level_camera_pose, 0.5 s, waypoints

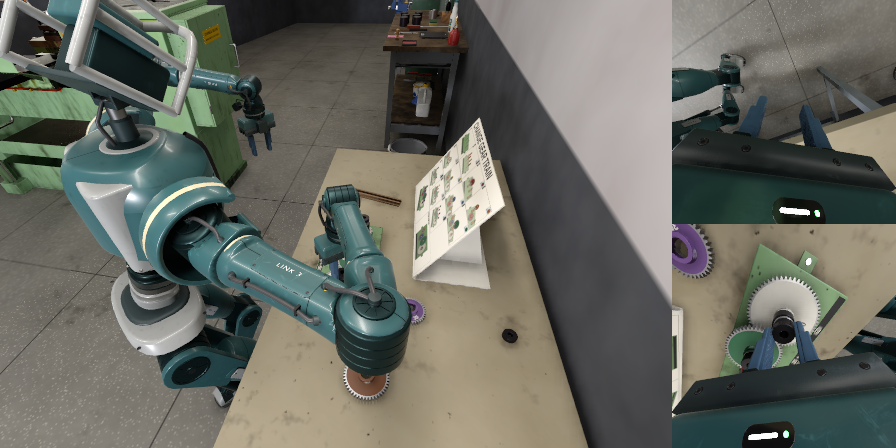R -3 601 513, -1 100 0, -88 0 -47, 28. L -273 555 1031, 0 100 0, 77 0 64, 46. Base. Camera 687, -2 66 75, 100 3 0
R499650378499600500412500453028 L432639508500600500577500564046 B500500500

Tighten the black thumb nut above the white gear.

R499651379499600500507500400043
